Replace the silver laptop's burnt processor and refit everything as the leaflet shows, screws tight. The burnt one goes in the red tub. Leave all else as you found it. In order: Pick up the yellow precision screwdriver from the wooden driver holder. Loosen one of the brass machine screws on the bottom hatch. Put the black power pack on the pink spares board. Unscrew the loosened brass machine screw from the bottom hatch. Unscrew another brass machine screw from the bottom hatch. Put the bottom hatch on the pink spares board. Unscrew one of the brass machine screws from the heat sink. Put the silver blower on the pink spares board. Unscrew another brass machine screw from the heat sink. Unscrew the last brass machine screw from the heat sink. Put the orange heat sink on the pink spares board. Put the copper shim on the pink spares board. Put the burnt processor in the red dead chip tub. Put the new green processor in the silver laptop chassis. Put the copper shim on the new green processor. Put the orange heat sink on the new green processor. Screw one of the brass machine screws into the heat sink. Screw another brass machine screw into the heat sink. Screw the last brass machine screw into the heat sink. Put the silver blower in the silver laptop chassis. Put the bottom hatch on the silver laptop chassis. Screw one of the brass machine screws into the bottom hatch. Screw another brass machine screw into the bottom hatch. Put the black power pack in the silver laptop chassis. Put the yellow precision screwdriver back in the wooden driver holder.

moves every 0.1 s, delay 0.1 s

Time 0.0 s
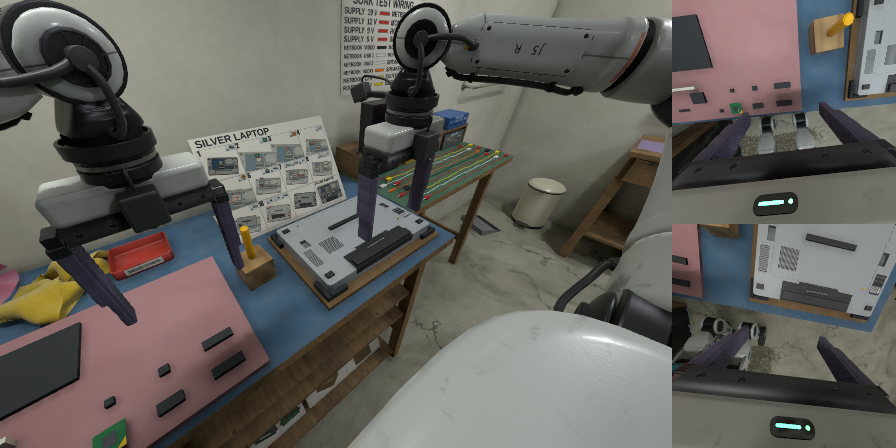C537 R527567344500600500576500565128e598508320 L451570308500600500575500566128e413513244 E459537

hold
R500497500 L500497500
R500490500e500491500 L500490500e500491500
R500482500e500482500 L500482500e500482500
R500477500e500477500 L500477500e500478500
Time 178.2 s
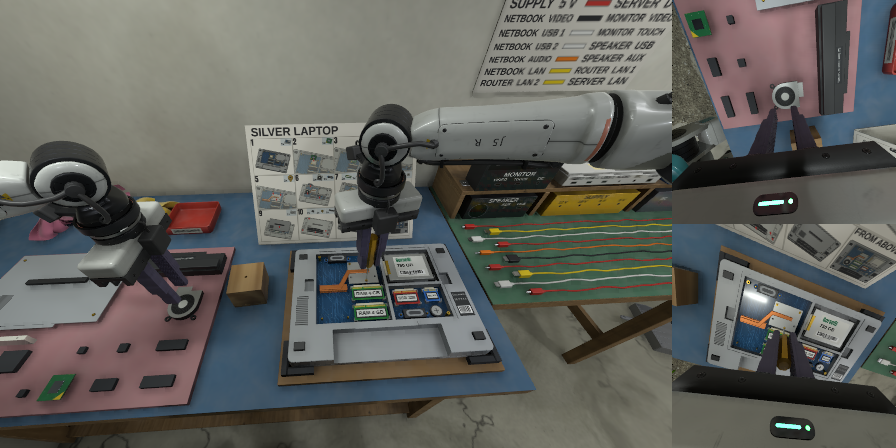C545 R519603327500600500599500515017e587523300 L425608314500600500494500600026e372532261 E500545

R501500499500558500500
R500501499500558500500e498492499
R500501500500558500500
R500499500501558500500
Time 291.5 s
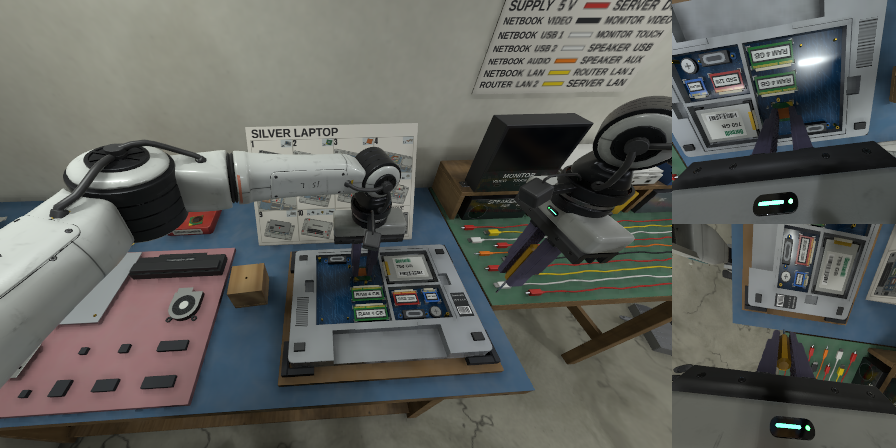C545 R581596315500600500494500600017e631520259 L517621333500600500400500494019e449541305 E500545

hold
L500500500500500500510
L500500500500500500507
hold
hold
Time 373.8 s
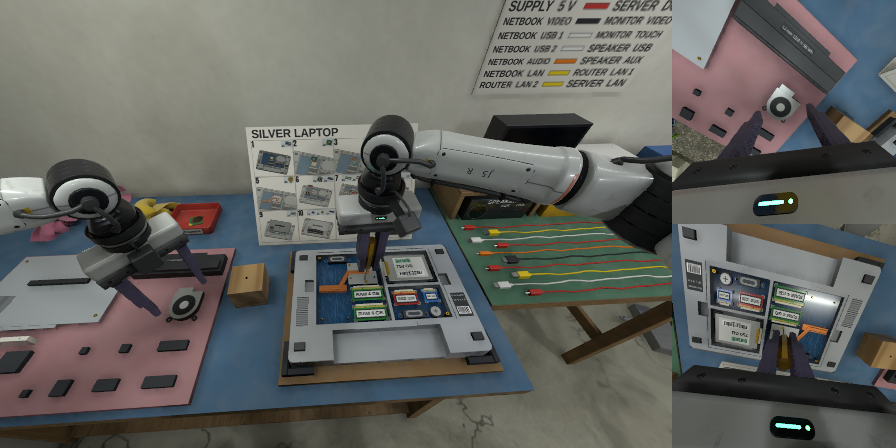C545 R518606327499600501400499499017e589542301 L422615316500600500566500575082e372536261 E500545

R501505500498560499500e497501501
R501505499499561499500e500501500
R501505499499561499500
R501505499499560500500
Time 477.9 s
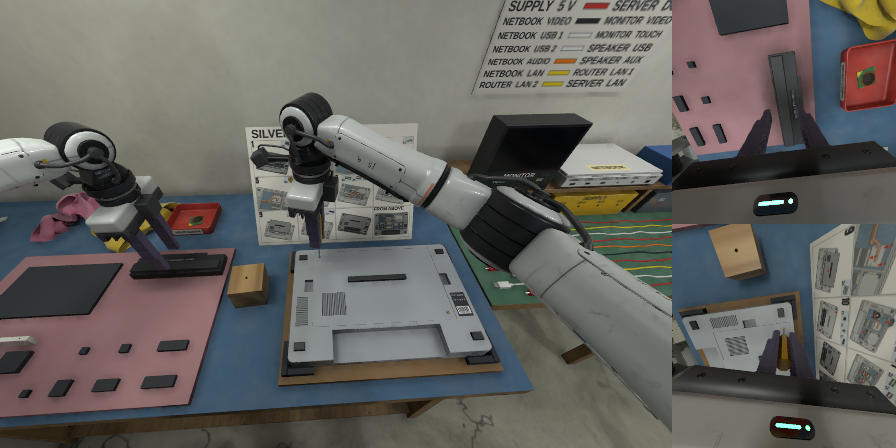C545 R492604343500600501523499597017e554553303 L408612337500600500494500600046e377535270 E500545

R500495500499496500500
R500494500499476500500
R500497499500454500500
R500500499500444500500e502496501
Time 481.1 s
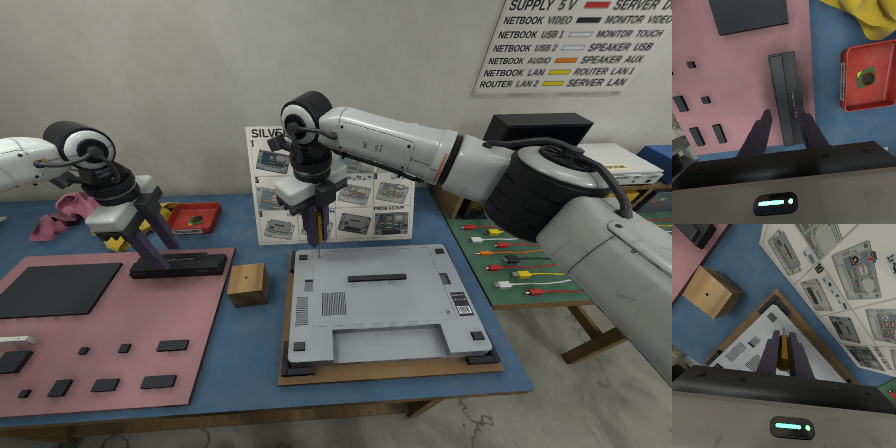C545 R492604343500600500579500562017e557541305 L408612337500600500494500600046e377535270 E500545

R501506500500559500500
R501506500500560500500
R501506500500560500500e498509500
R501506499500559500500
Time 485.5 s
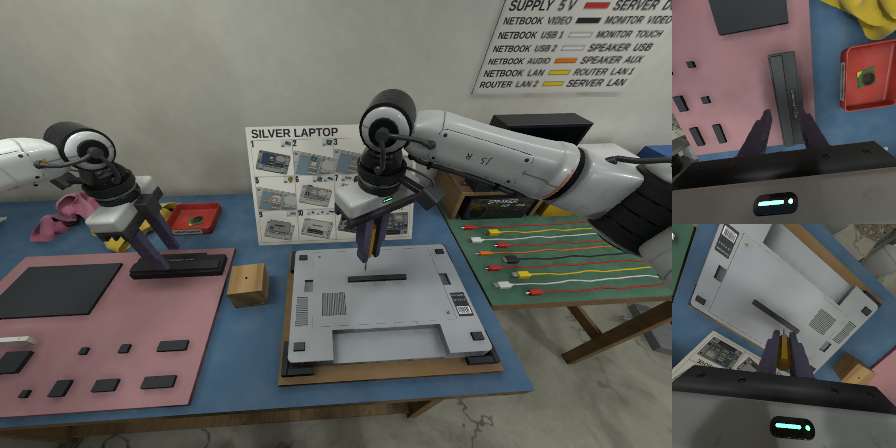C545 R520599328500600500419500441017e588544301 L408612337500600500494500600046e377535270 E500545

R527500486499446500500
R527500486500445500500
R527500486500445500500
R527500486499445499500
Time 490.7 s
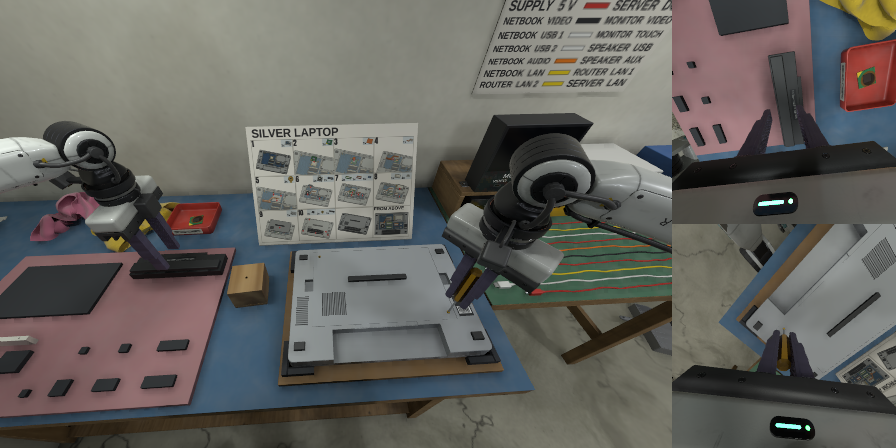C545 R558603308500600500445500584017e624547275 L408612337500600500494500600046e377535270 E500545

R500504501500555500500
R500504501500535500500
R500504501500513500500
hold
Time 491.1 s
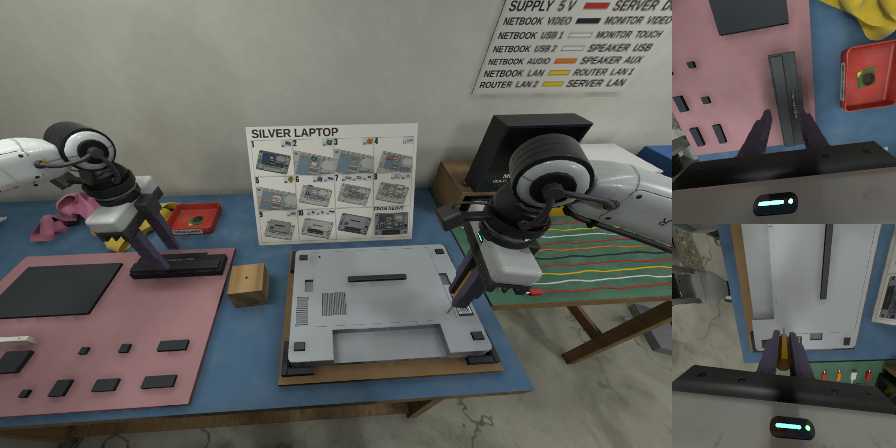C545 R558604309500600500515500599017e624547275 L408612337500600500494500600046e377535270 E500545

hold
R500499500
R500495500500496500500
R500494500500475500500
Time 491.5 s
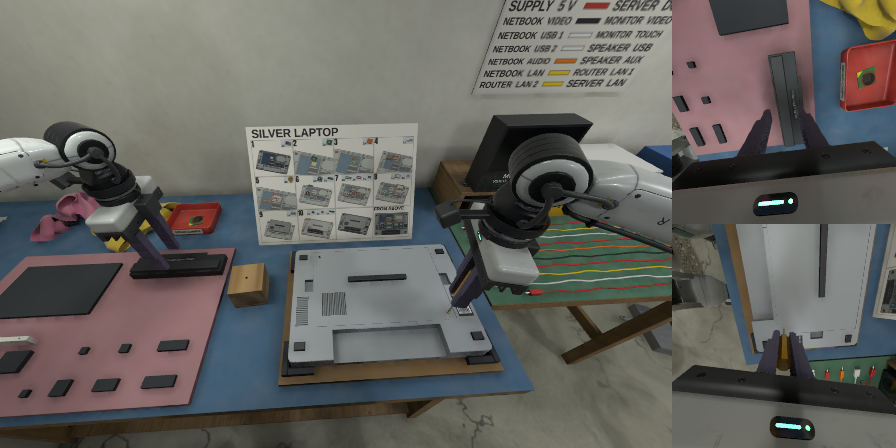C545 R557603308500600500517500598017e624547275 L408612337500600500494500600046e377535270 E500545

R500497500500453500500
R500500500500443500500
R500500499500442500500
R500500499500442500500
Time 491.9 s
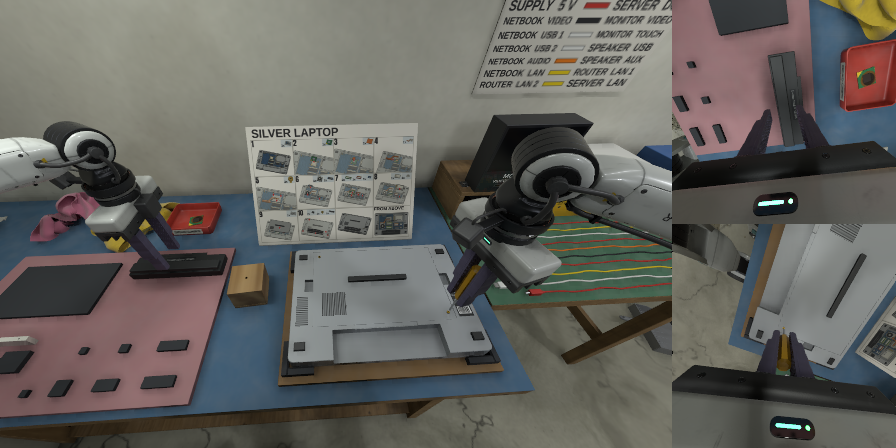C545 R557602308500600500460500591017e623547275 L408612337500600500494500600046e377535270 E500545

R500500500500441500500e502497499
R501500500500441500500
R501500500500441500500
R501500500500441500500
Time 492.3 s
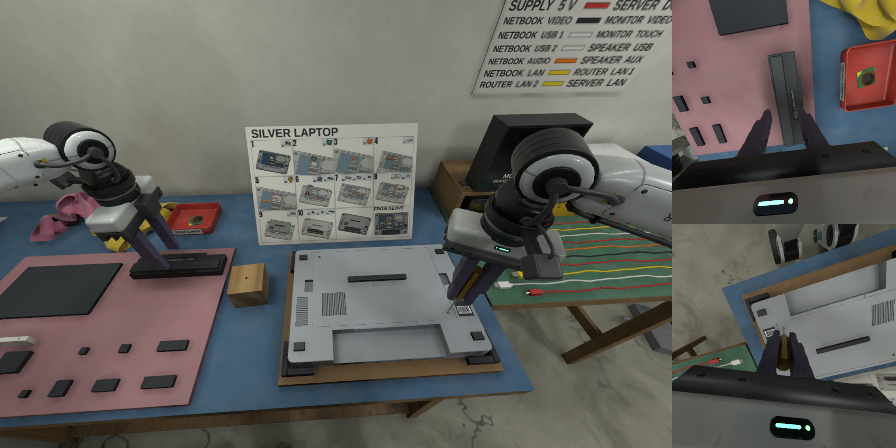C545 R558602308500600500404500527017e624546275 L408612337500600500494500600046e377535270 E500545

R501500500500441501500
R500500500500441501500
R500500500500441500500e499496501
R500500501500441500500
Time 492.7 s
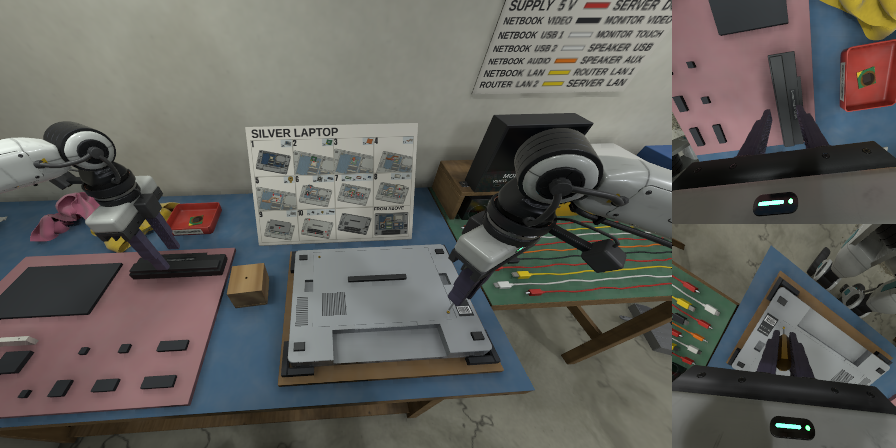C545 R558602308500600500419500442017e624547274 L408612337500600500494500600046e377535270 E500545

R500500501500441500500
R501500500500441500500
R501500500500441500500
R500500501500441500500
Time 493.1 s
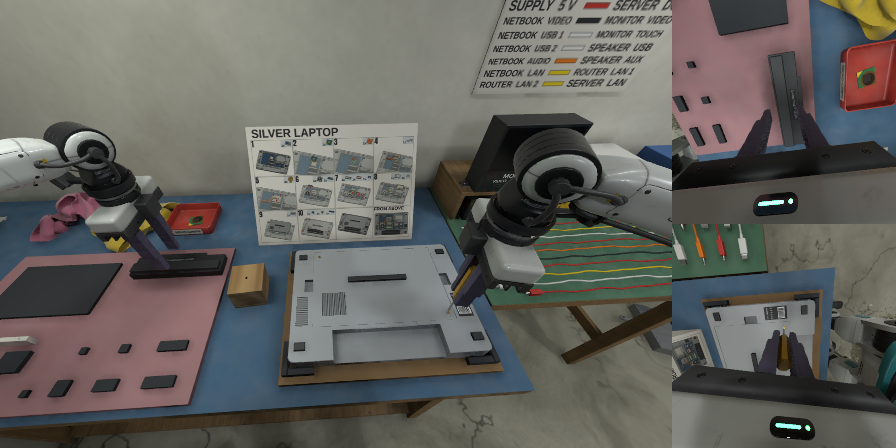C545 R558602308500600500495500400017e624546274 L408612337500600500494500600046e377535270 E500545

R500500501500441500500
R500500500500441499500e500497501
R500500500500441499500
R499500501500441500500
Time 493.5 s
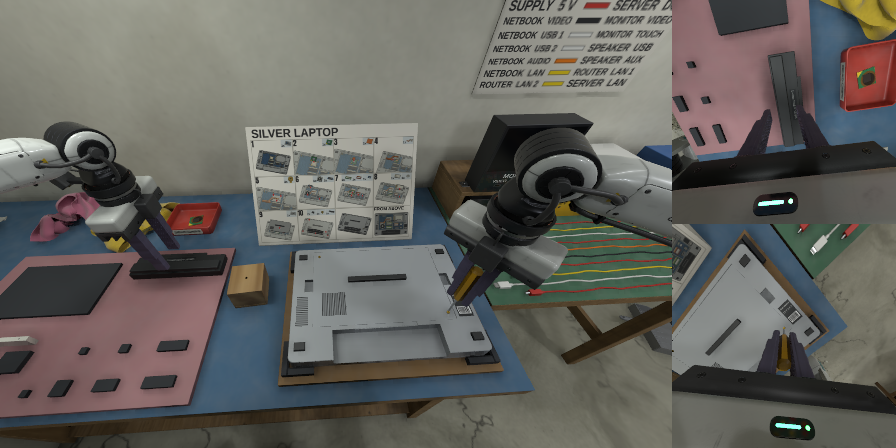C545 R558602309500600500575500433017e624545274 L408612337500600500494500600046e377535270 E500545

R499500501499441500500
R499500500500441500500
R499500499500441500500
R499501499500441500500e501496500
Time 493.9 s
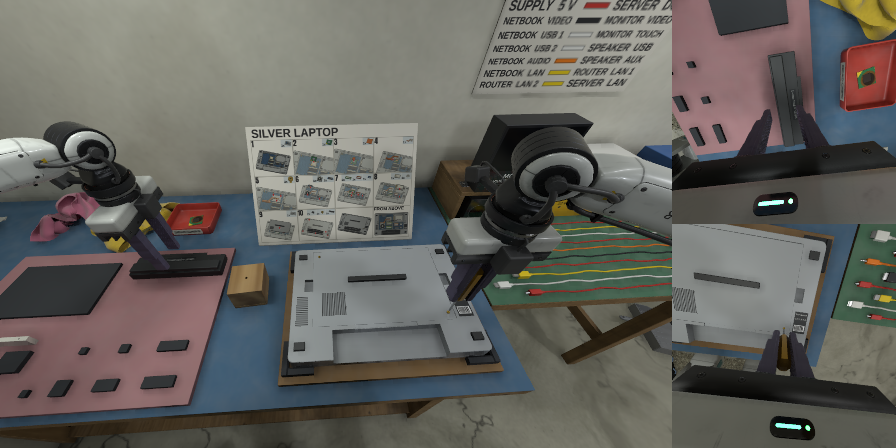C545 R558602309500600500599500516017e624546275 L408612337500600500494500600046e377535270 E500545

R500502500500445500500
R500503500500466500500
R500505500500492500500
R500505500500523500500
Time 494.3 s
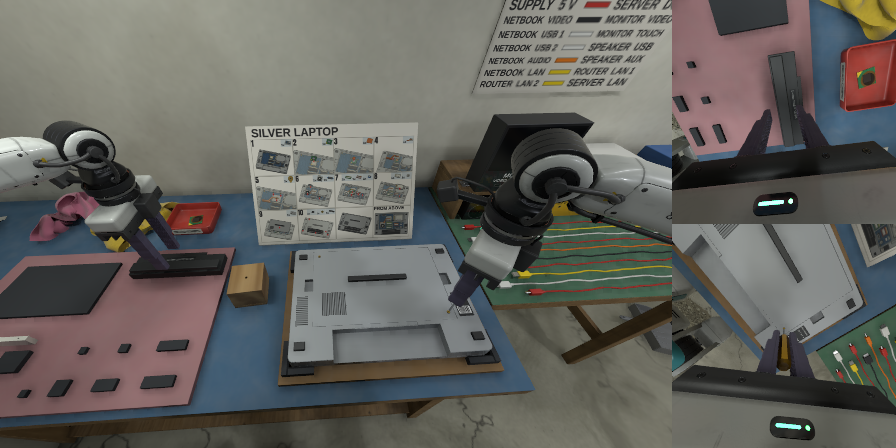C545 R558603309500600500562500578017e624545275 L408611337500600500494500600046e377535270 E500545

R500504500500547500500
R500505500500557500500
R500505500500560500500
R500505500500560500500
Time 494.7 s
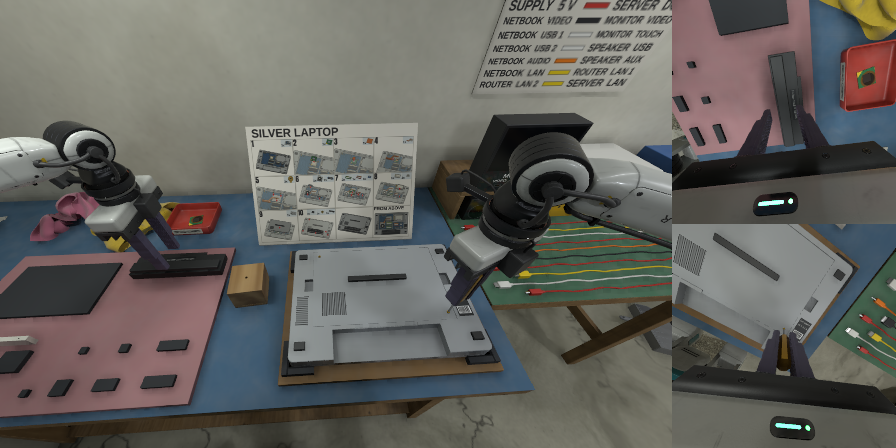C545 R558603309500600500594500533017e624546275 L408611338500600500494500600046e377535270 E500545

R500505500500560501500
R500505500500560501500
R500505500500560501500e503499497
R500505499500560501500
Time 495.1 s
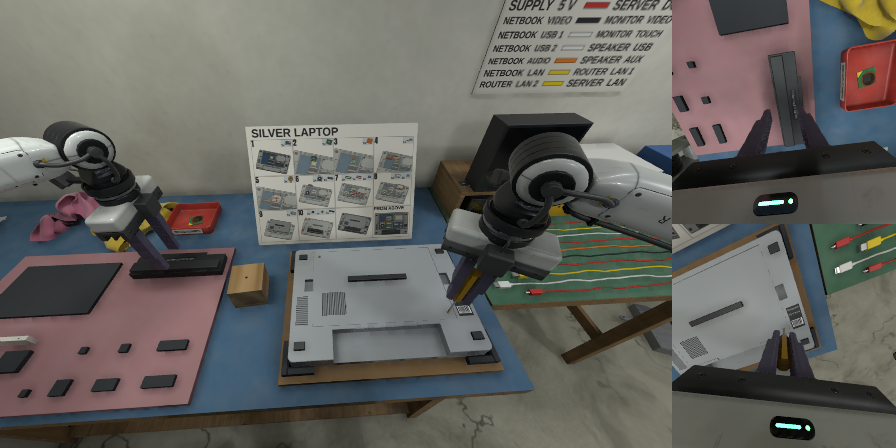C545 R558603309501600500585499447017e624547275 L408612337500600500494500600046e377535270 E500545

R500505499501560501500
R499505499501560501500
R499505500500560501500
R499505500500560501500
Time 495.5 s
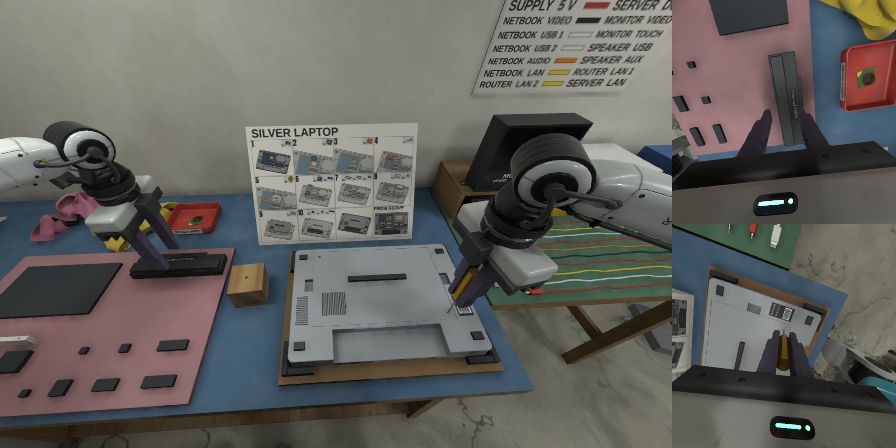C545 R558603309501600500512500401017e624546274 L408612338500600500494500600046e377535270 E500545

R499505500500560501500
R499505500501560501500
R498505500501560500500
R498505500501560500500e500499500
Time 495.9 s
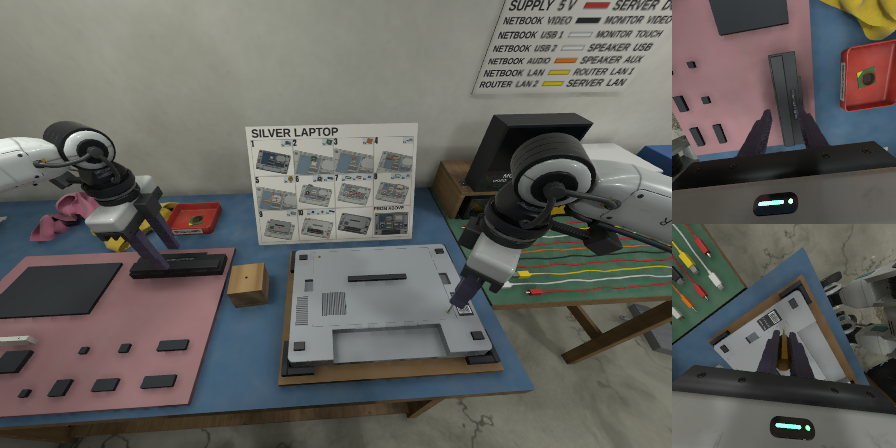C545 R558603308500600500430500428017e624548274 L408612337500600500494500600046e377535270 E500545

R499505501501560501500
R499505501501560501500
R499504501501560501500
R499504501501560500500
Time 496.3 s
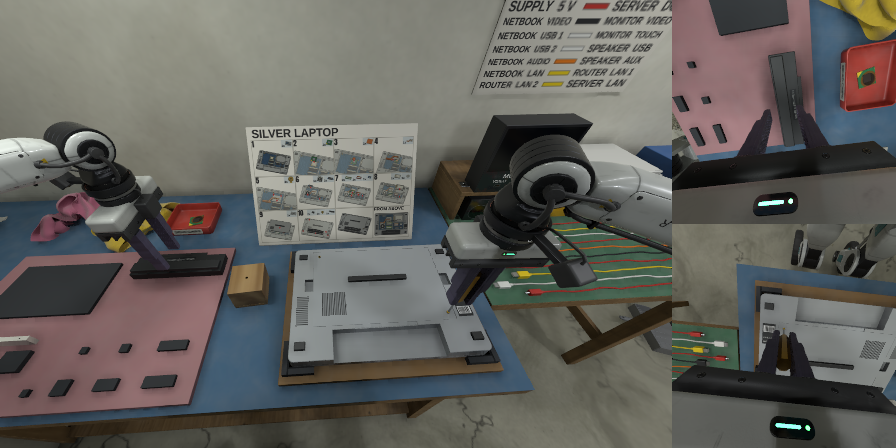C545 R558604308500600500400500509017e624548275 L408612338500600500494500600046e377535270 E500545

R499504501500560500500
R499504502500560500500
R500504502501560500500
R500504501501560500500e502501498
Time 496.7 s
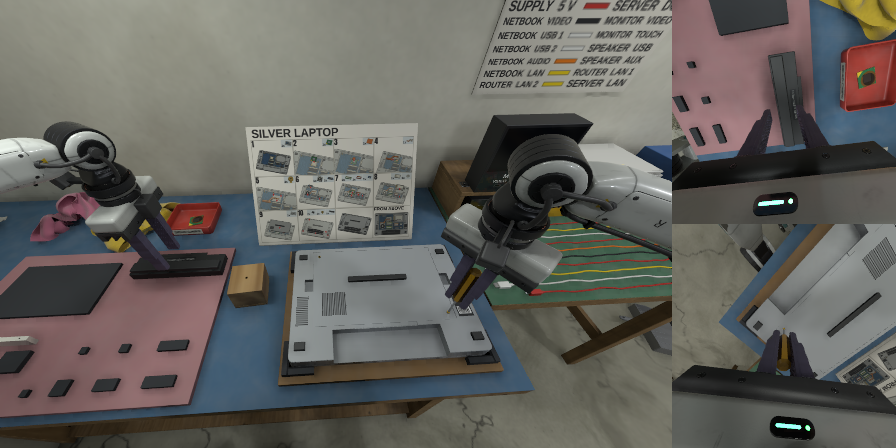C545 R558604308501600499445501583017e623549275 L408612337500600500494500600046e377535270 E500545

R500504501501556500500e501500499
R500504501500535500500
R500504501500513500500
hold
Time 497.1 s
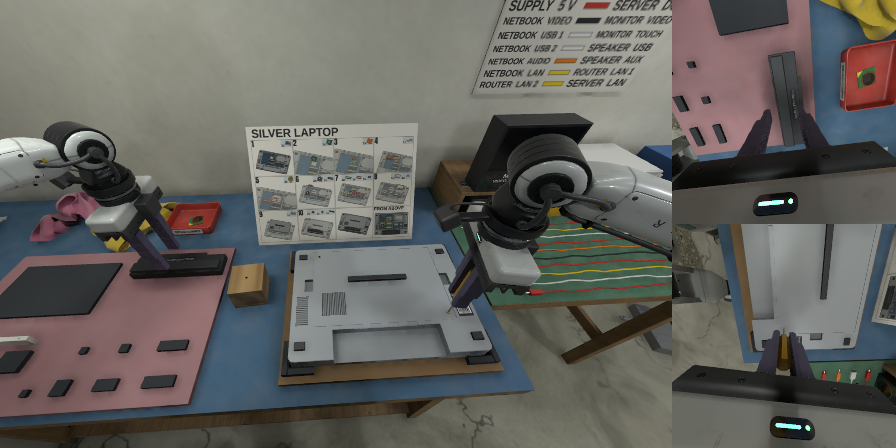C545 R557604309501600500515500599017e623549275 L408612337500600500494500600046e377535270 E500545

hold
R500499500
R500495500500497501500
R500494500500476501500
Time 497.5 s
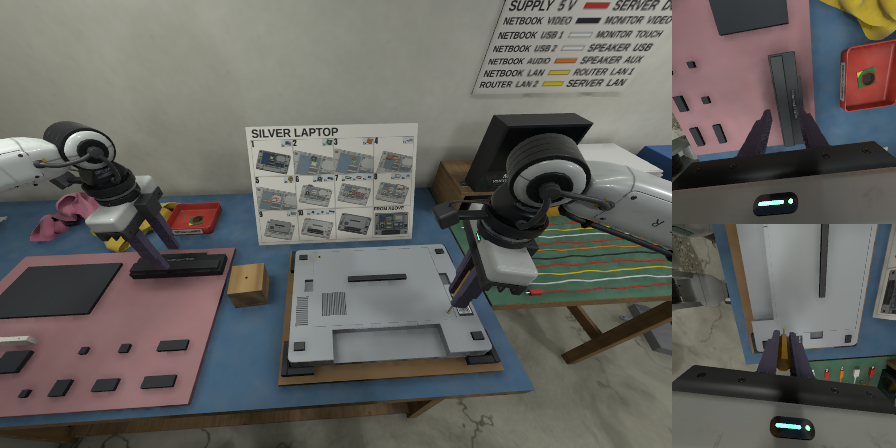C545 R557603308501600500517500599017e623549275 L408612337500600500494500600046e377535270 E500545

R500497499500453500500
R500500500500443500500
R500500500500442500500
R501500500500442500500
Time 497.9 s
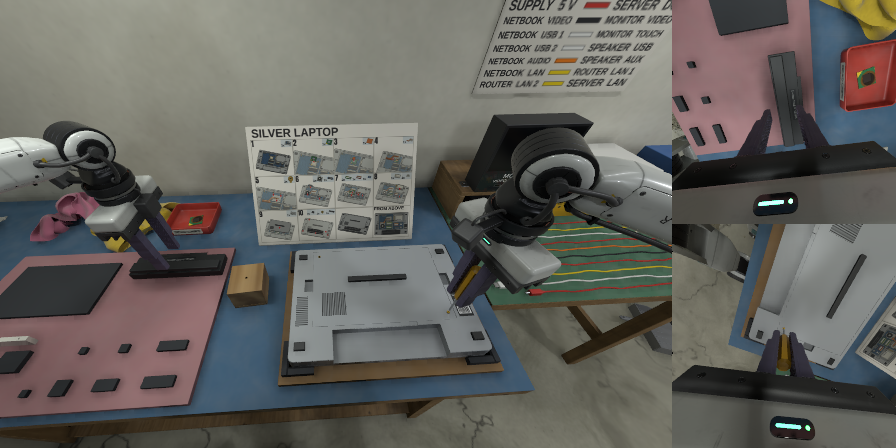C545 R557602308500600500460500592017e623549275 L408612337500600500494500600046e377535270 E500545

R501500499500441500500
R501500499500441500500e501497499
R500500500500441500500
R500500500500441500500
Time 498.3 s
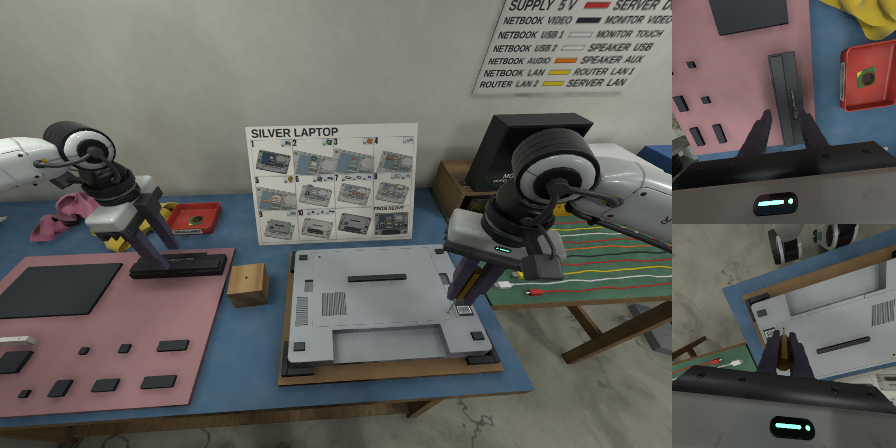C545 R558602308500600500404500527017e623548275 L408612337500600500494500600046e377535270 E500545

R501500500500441500500
R501500500500441500500
R501500500500441500500e500496500
R500500501500441500500
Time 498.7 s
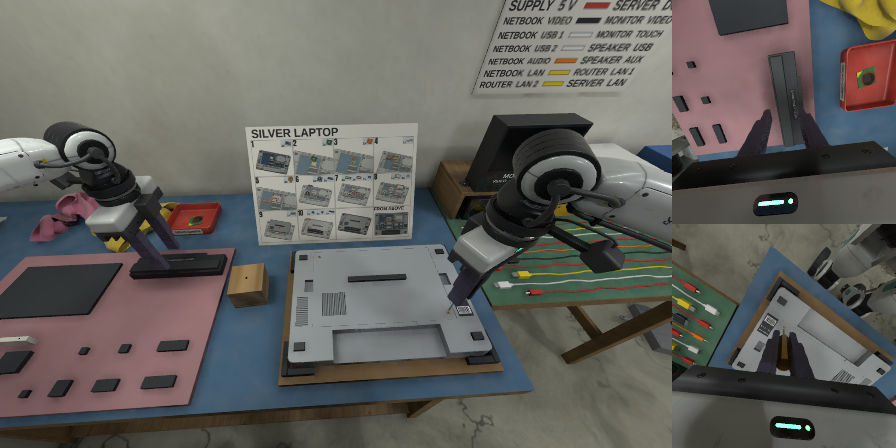C545 R558602308500600500419500442017e624548274 L408612337500600500494500600046e377535270 E500545

R500500501499441501500
R500500501499441500500
R500500501500441500500
R500500501500441500500
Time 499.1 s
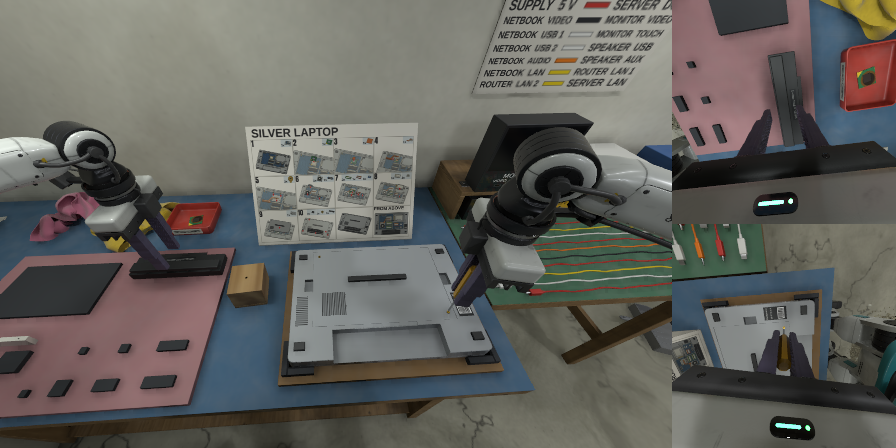C545 R558602308500600500495500400017e624547274 L408612337500600500494500600046e377535270 E500545

R500500500500441500500
R500500500500441500500e499496501
R500500501500441500500
R499500501500441500500
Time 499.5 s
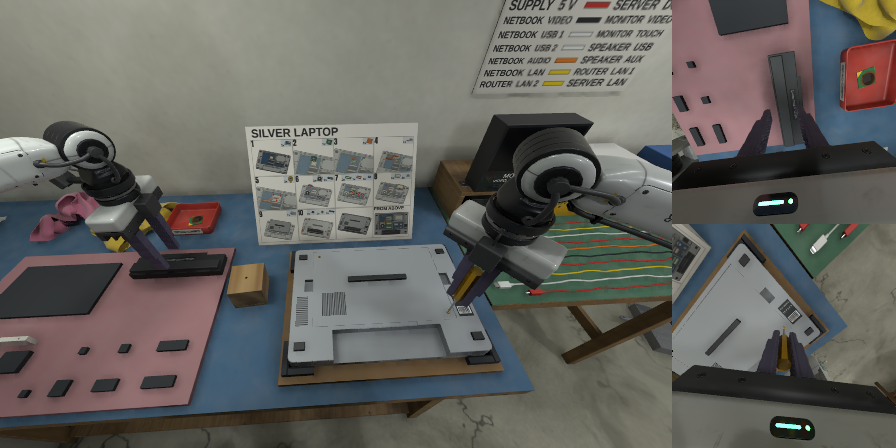C545 R558602308500600500574500433017e624547274 L408612337500600500494500600046e377535270 E500545

R499500500500441500500
R499500500500441500500
R500500500500441500500
R500501500500441500500
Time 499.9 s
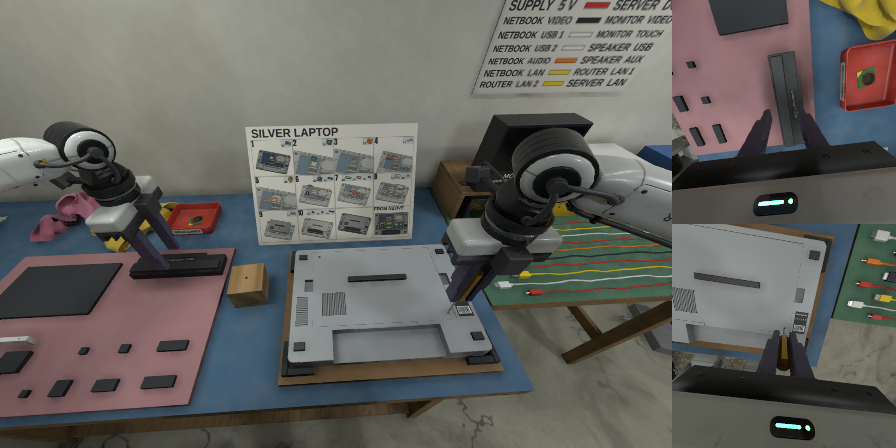C545 R558602309500600500600500505017e624547275 L408612337500600500494500600046e377535270 E500545

R499502500500445499500e499497502
R499504500500466499500
R500504500500492500500
R501505500500523501500
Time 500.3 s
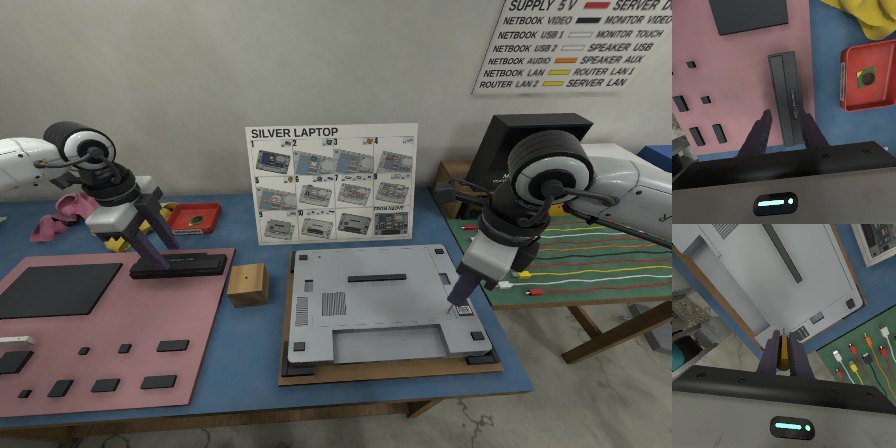C545 R557603309501600500562500578017e623546275 L408612337500600500494500600046e377535270 E500545

R500504500500547501500
R500505500500557500500
R500505500500559500500
R500505500500560501500
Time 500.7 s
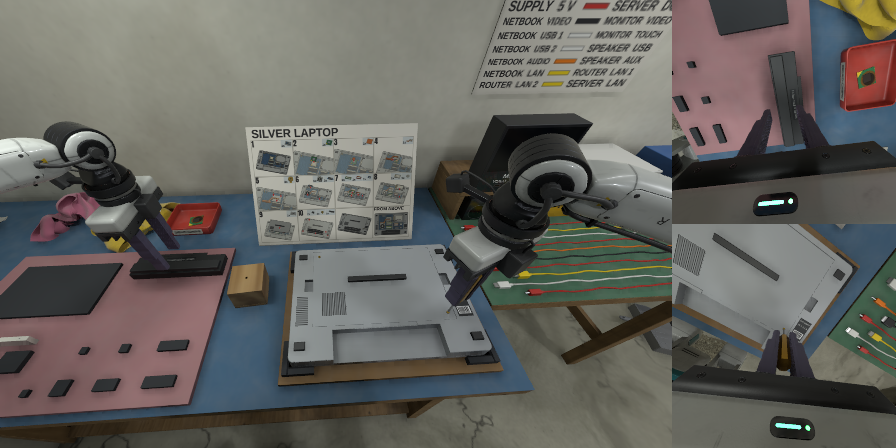C545 R558604309501600500594499533017e624547275 L408612337500600500494500600046e377535270 E500545

R500505500500560501500
R500505500500560501500
R500505499500560501500e501499498
R500505499500560501500
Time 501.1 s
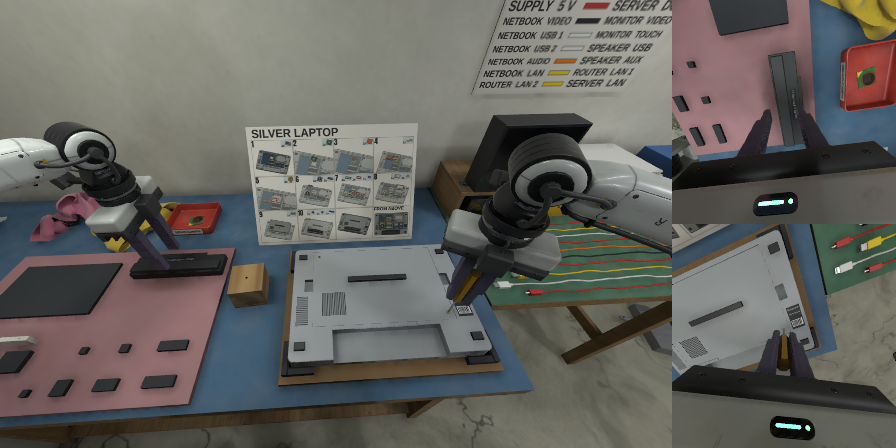C545 R558604309501600500585499447017e623548275 L408612337500600500494500600046e377535270 E500545

R499505499501560501500
R499505499500560501500
R499505500500560501500
R499505500500560501500
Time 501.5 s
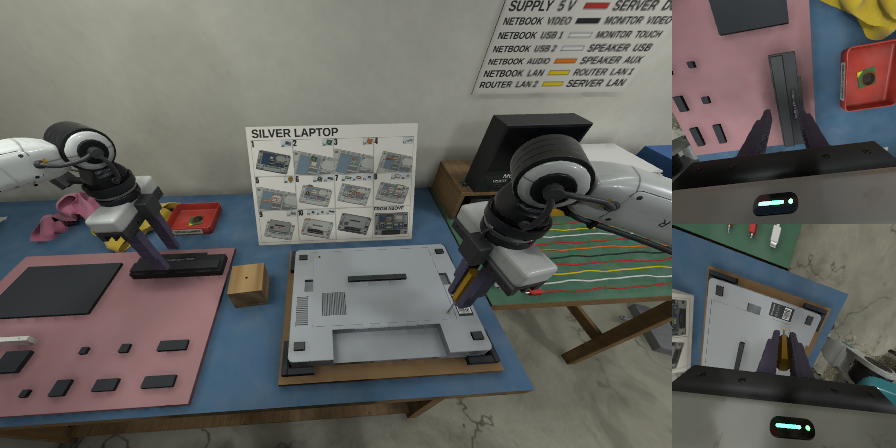C545 R558604309501600500512500401017e624548274 L408612337500600500494500600046e377535270 E500545

R498505500501560500500
R498505500501560500500
R499505500501560501500
R499505500501560501500e501500498
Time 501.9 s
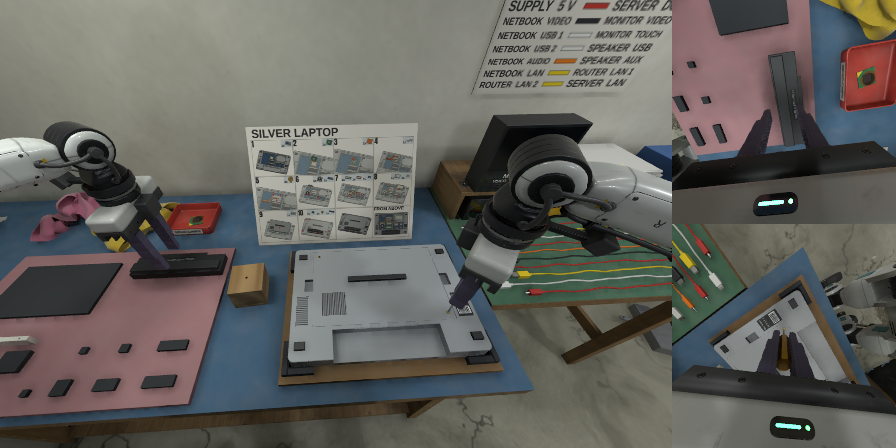C545 R558604308501600500430501428017e623549275 L408612338500600500494500600046e377535270 E500545

R499504501501560501500
R499504501501560501500
R499504501501560500500
R499504501501560500500
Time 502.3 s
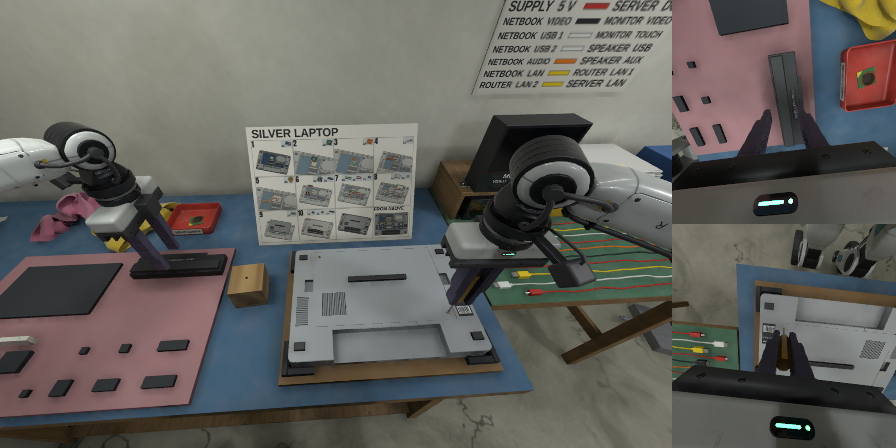C545 R558604308500600500400500510017e624550274 L408612337500600500494500600046e377535270 E500545

R499504501500560500500
R499504501500560501500
R500504501501560500500e501501499
R500504501501560500500e501500499
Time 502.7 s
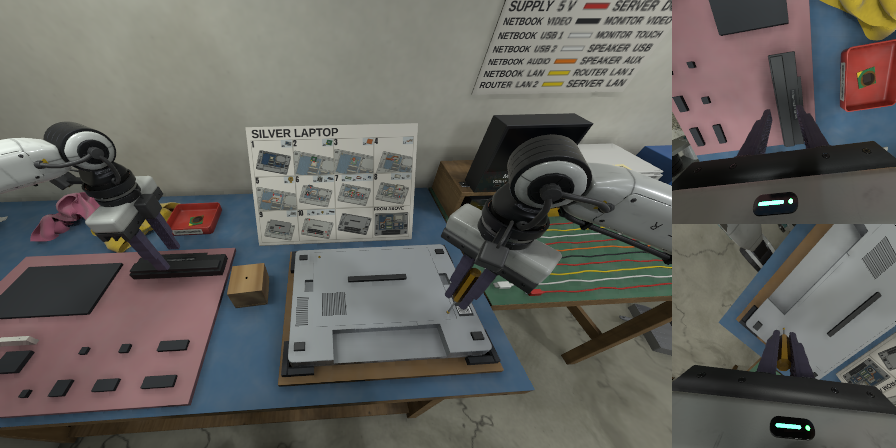C545 R558604308500600500436501577017e623551275 L408612337500600500494500600046e377535270 E500545

R500504501500556500500
R500504501500535501500
hold
R500504500500503500500
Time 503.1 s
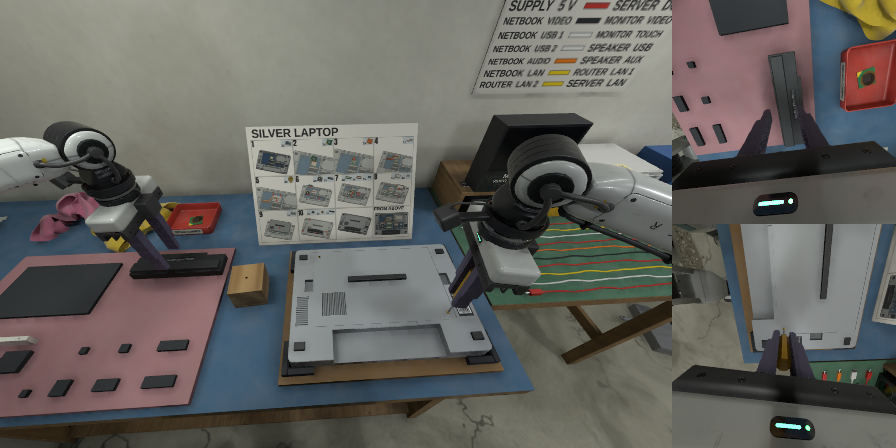C545 R558604309500600500515500599017e623551275 L408612337500600500494500600046e377535270 E500545

R500504500500501500500
hold
hold
R500499500
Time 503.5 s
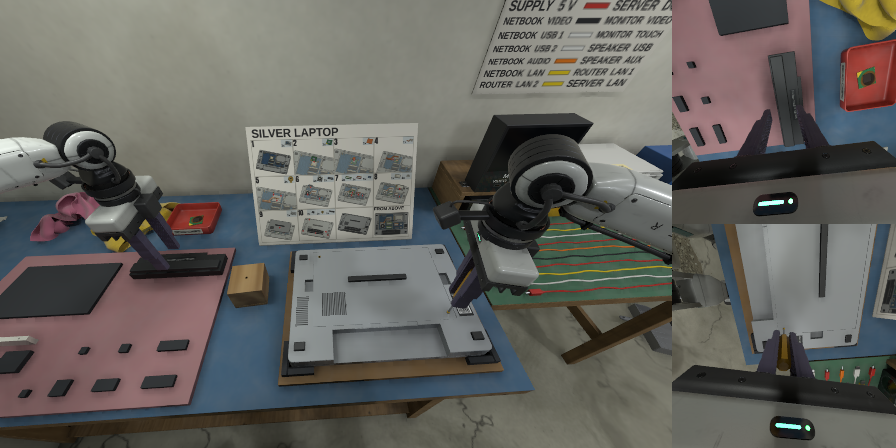C545 R558604309500600500517500598017e623551275 L408612337500600500494500600046e377535270 E500545

R500495500500496500500
R500494500500476500500
R500497500500453500500
R500500500500443500500
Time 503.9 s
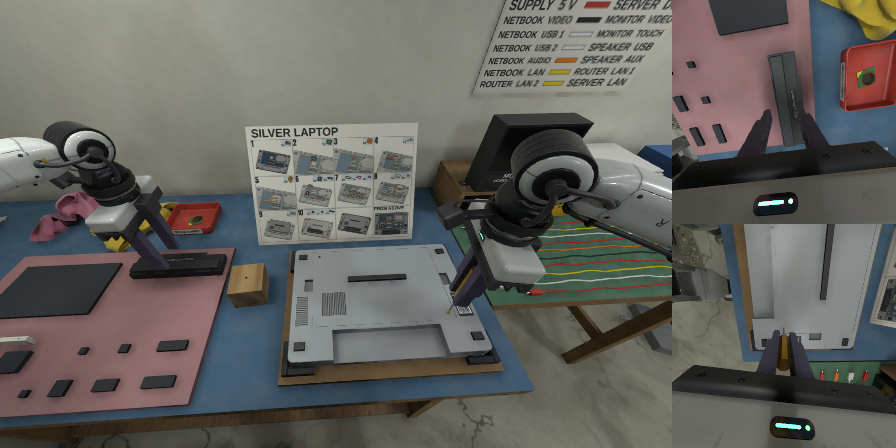C545 R557602308500600500510500599017e623550275 L408612337500600500494500600046e377535269 E500545

R500500499500442500500
R501500499500441500500
R501500500500441500500
R501500500500441500500e500496500
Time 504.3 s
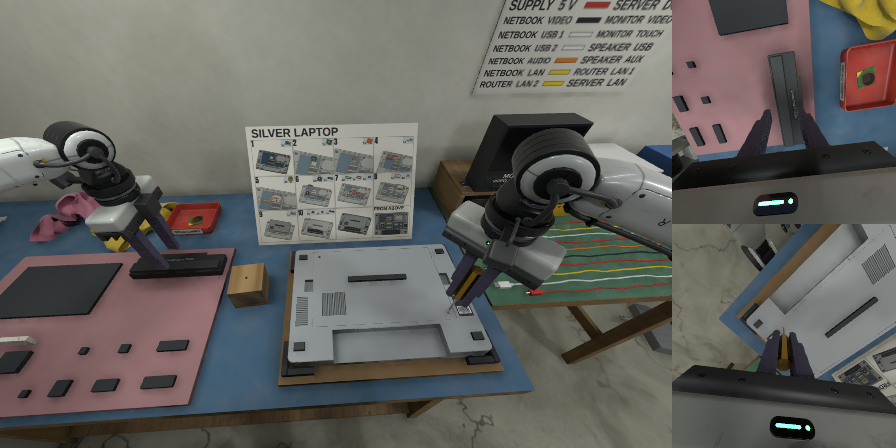C545 R558602308500600500424500565017e623550275 L408612337500600500494500600046e377535270 E500545

R500500500500441500500
R500500500500441500500
R501500500500441500500
R501500500500441500500
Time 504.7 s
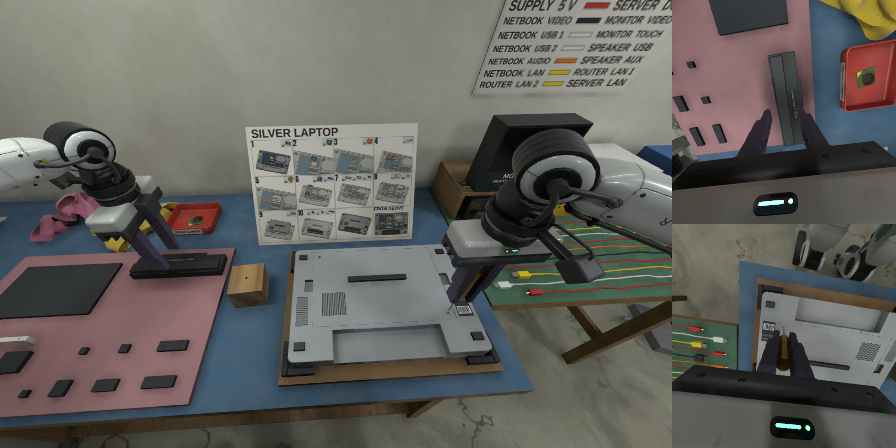C545 R558602308500600500402500482017e623549275 L408612337500600500494500600046e377535270 E500545

R500500500500441500500
R500500500500441500500
R500500501500441500500e501496500
R500500501499441500500
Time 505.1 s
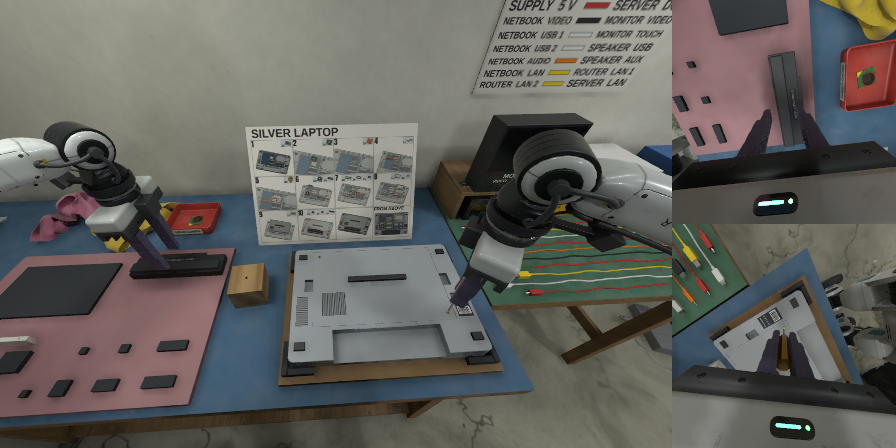C545 R558602308500600500452500412017e623549274 L408612337500600500494500600046e377535270 E500545

R500500501499441500500
R500500501500441500500
R500500500500441500500
R500500500500441500500
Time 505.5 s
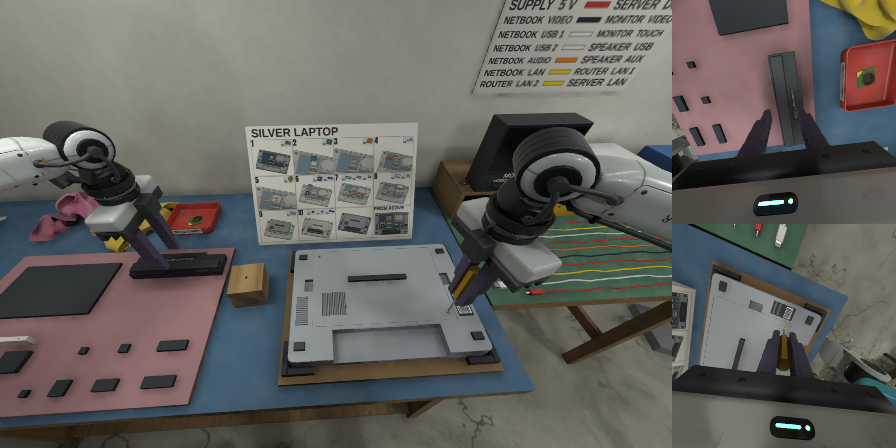C545 R558602309500600500538500408017e624548274 L408611337500600500494500600046e377535270 E500545

R500500500500441500500
R500500501500441500500e499497501
R499500500500441500500
R499500500500441500500
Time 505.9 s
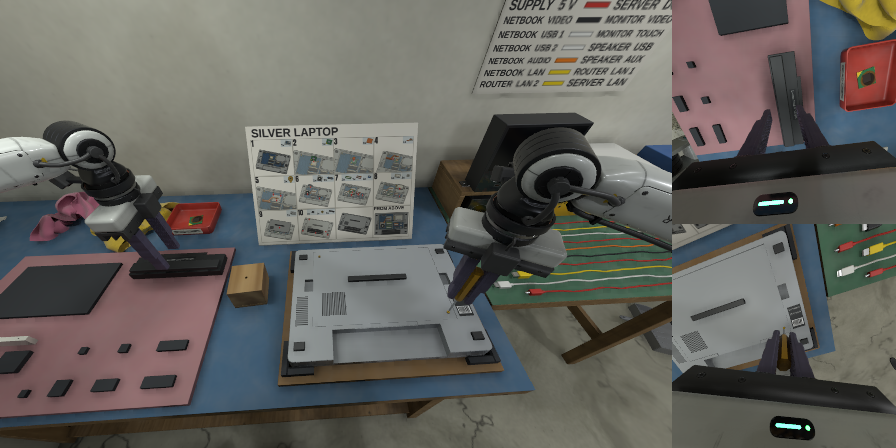C545 R558602309500600500596500472017e624548274 L408612337500600500494500600046e377535270 E500545

R499500500500441500500
R499501500500441499500
R500502500500445499500
R500504500500466500500
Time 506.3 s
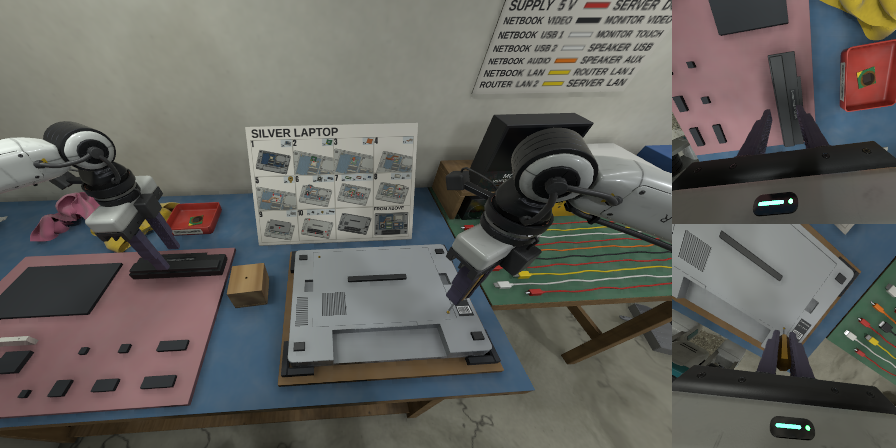C545 R557602309500600500582500557017e623548275 L408612337500600500494500600046e377535270 E500545

R500505500500492500500
R500505500500523500500e501499499
R500504500500547500500
R500505500500558500500
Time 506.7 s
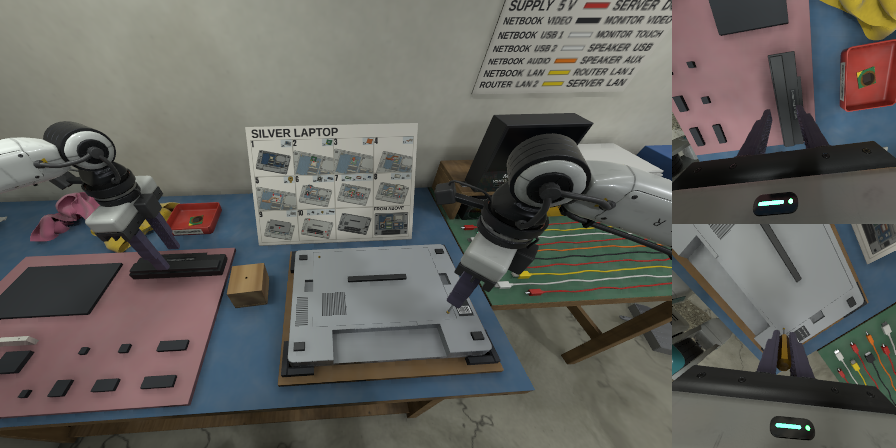C545 R558604309501600500572500569017e623548275 L408612337500600500494500600046e377535270 E500545

R500505500500560501500
R501505500500560501500
R500505500500560501500
R500505500500560501500
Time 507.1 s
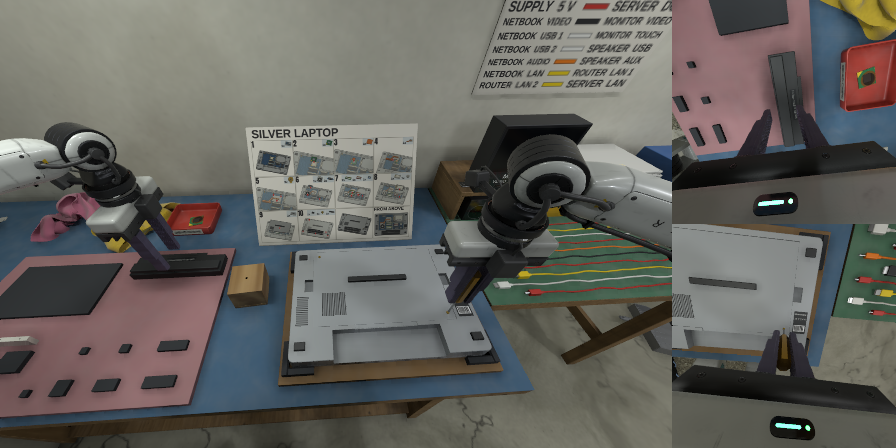C545 R558604309501600500599499489017e623549275 L408612337500600500494500600046e377535270 E500545

R500505500501560500500e502501498
R500505499501560501500e502500497
R500505500501560501500
R499505500500560501500
